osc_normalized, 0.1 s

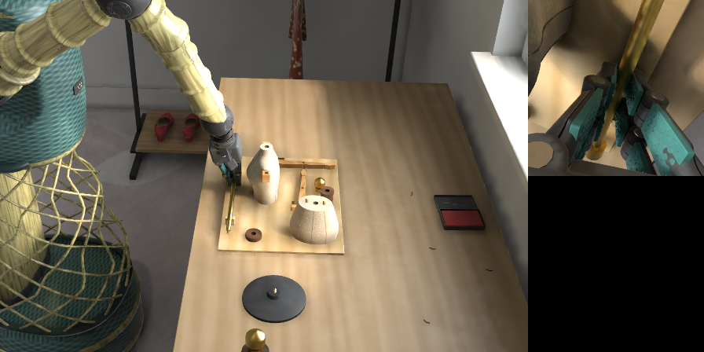R 646 -29 36, 12 28 -95, -97 -16 -17, 11. Base. Camera 1039 -1628 1220, -15 80 -58, 98 20 1

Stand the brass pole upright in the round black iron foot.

[-0.003, -0.002, 0.038, 0.000, 0.000, 0.000, 1.00, 0.000, 0.000, 0.000]
